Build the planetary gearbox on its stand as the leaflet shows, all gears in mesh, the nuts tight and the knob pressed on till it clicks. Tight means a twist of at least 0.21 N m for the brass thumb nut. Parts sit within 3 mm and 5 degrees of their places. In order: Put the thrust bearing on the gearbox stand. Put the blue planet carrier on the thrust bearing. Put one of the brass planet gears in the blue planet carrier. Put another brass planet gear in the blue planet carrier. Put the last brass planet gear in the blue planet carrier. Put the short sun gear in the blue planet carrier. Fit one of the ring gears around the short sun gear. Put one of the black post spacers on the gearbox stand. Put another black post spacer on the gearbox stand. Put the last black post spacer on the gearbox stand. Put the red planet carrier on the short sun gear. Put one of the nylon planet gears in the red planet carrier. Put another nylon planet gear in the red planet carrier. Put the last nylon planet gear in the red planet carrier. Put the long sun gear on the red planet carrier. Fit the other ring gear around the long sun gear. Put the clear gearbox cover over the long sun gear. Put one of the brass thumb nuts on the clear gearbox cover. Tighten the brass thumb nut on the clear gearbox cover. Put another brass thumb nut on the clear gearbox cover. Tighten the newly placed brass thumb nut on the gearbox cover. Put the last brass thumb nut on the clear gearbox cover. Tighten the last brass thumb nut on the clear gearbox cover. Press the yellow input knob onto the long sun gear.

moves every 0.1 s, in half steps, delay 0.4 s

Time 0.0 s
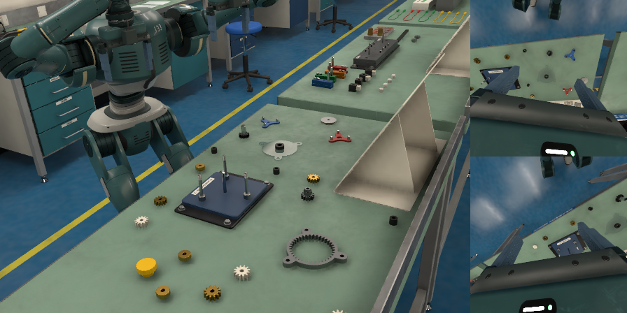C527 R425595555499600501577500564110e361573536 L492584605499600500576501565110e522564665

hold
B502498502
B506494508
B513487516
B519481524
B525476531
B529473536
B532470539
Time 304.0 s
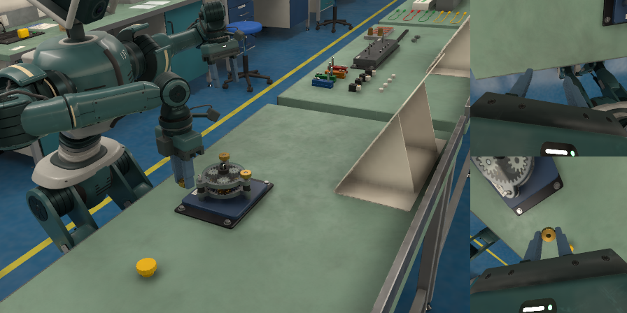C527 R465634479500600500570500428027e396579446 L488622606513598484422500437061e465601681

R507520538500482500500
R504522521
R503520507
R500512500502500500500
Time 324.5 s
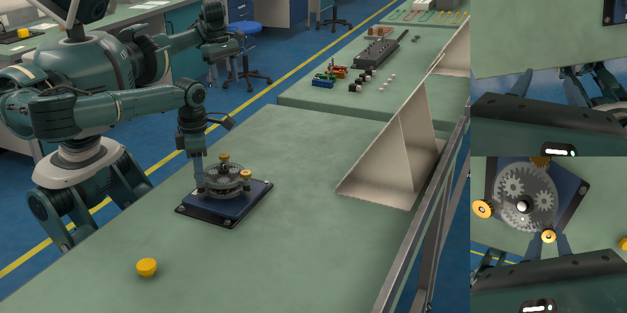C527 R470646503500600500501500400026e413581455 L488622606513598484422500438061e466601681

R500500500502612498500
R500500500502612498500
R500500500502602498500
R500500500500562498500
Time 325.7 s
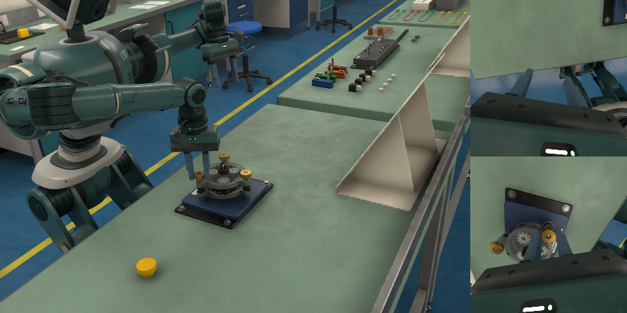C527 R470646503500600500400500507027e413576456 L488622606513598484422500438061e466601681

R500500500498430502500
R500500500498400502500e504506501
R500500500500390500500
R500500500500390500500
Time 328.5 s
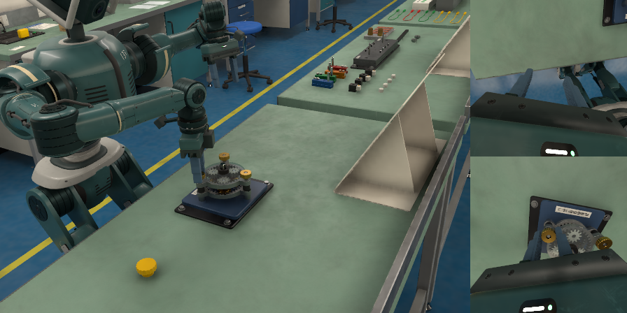C527 R470646503500600500513500599027e413588453 L488622606513598484422500437061e465601681

R500500500502608500500
R500500500502610498500
R500500500502610498500e500488502
R500500500502610498500
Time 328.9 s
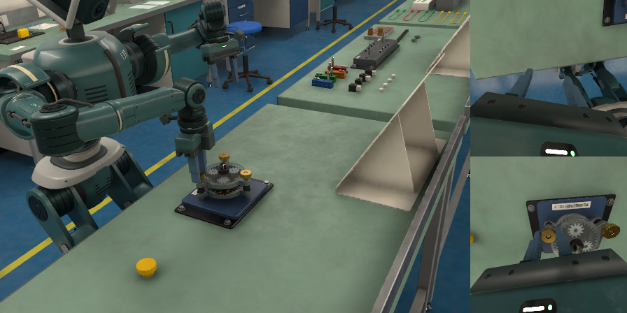C527 R470646503500600500547500588027e413587454 L488622606513598484422500437061e465601681

R500500500502610498500
R500500500500610498500
R500500500500610498500
R500500500500610498500e496488499
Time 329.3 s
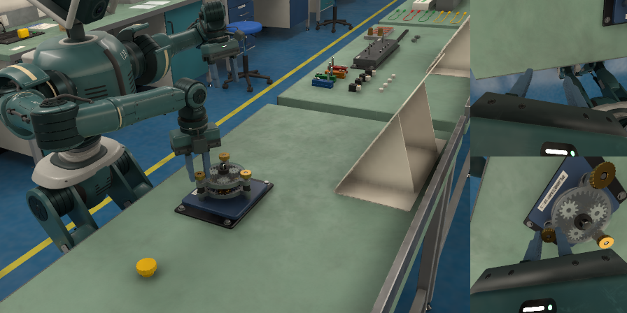C527 R470646503500600499597501524027e413585454 L488622606513598484422500437061e465601681

R500500500500610498500
R500500500500610498500
R500500500500612498500
R500500500500610498500
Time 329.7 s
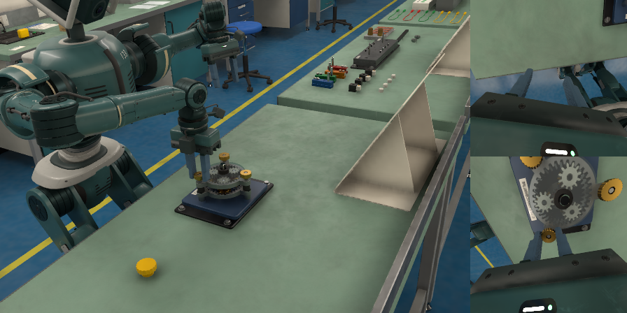C527 R470646503499600500582500443027e413584454 L488622606513598484422500438061e465601681

R500500500500610498500e498486502
R500500500500610498500
R500500500502610498500
R500500500502610498500e499486504
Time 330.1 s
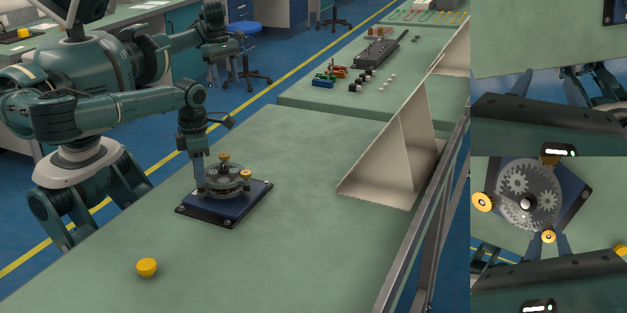C527 R470646503500600500512500401027e413582455 L488622606513598484422500437061e465601681

R500500500502610498500
R500500500502610498500
R500500500502610498500
R500500500502584498500
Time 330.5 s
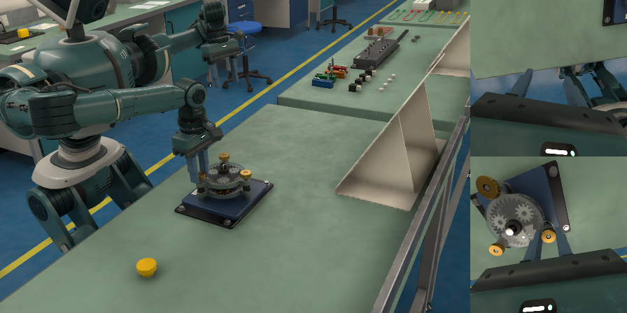C527 R470646503500600499434500425027e413580455 L488622606513598484422500437061e465601681

R500500500502540498500
hold
hold
R500500500500500498514
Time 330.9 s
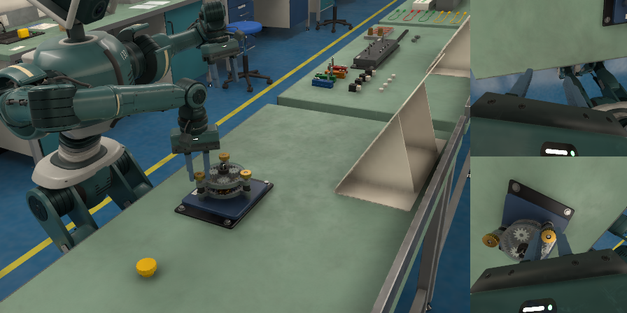C527 R470646503500600499400500498027e413577456 L488622606513598484422500437061e466601681

R500500500500500498507
hold
hold
R500500500500492500500
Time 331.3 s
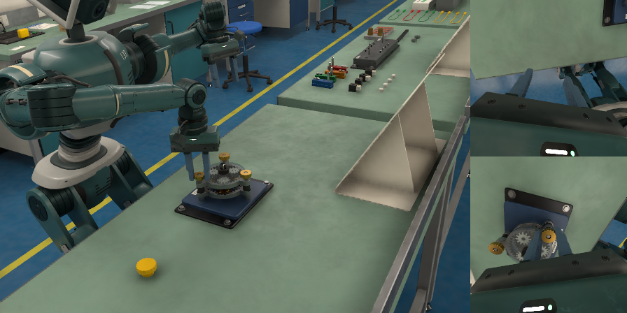C527 R470646503500600500400500507027e413576456 L488622606513598484422500437061e466601681

R500500500498452502500
R500500500498410502500e502504500
R500500500500394500500
R500500500500392500500
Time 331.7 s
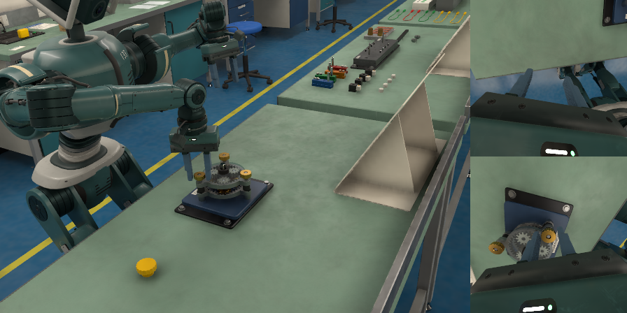C527 R470646503501600500400501507034e413576456 L488622606513598484422500437061e466601681

R500502500498390500500
R500500500498390500500
R500500502498390502500
R500500500498390502500e500506498
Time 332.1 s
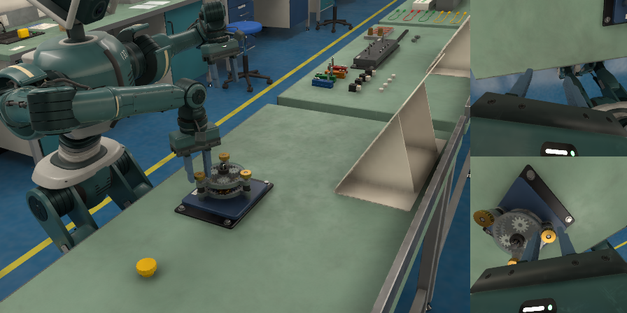C527 R470646503500600500417500444034e413578456 L488622606513598484422500437061e466601681

R500500500500390500500
R500500500500390500500
R500502500498390500500
R500500500498390500500
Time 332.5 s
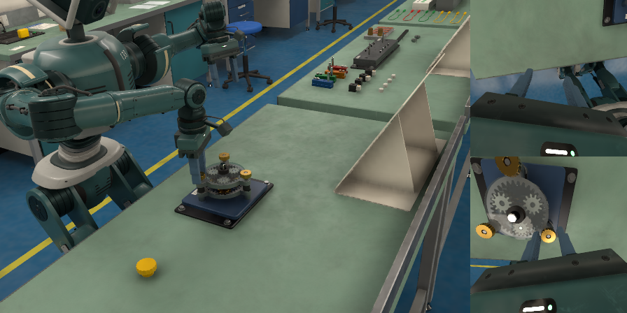C527 R470646503500600499488499401034e413581455 L488622606513598484422500437061e466601681

R500500500498390502500e498504498
R500500500498390502500
R500500500500390502500
R500500500500392502500
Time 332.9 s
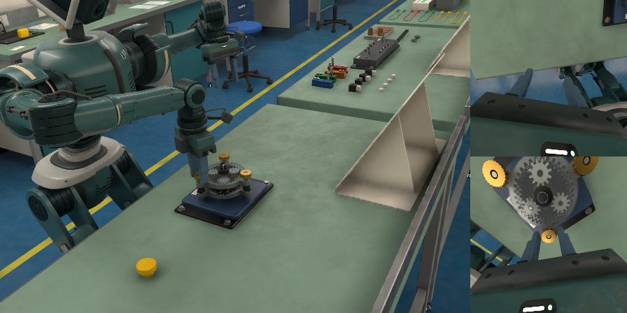C527 R470646503501600500566499425034e413583454 L488622606513598484422500438061e465601681

R500500500498392500500
R500500500498390500500e500502500
R500500500500390502500
R502500500500390502500
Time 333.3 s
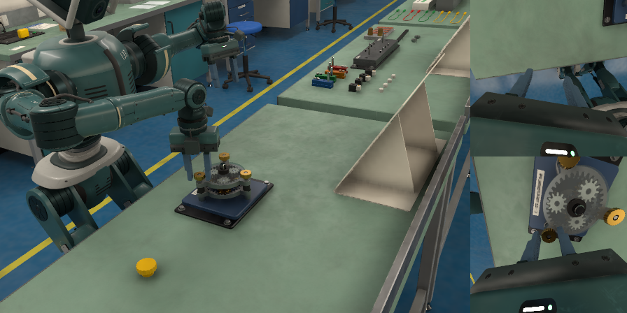C527 R470646503500600500600500499034e413585454 L488622606513598484422500437061e465601681

R500500500498390500500
R500500500498398500482
R500500500500438500500
R500500500500478500500
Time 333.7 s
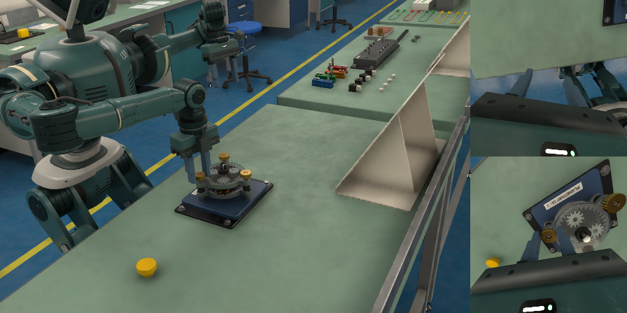C527 R470646503500600500567500574034e413586454 L488622606513598484422500438061e466601681

hold
hold
hold
hold
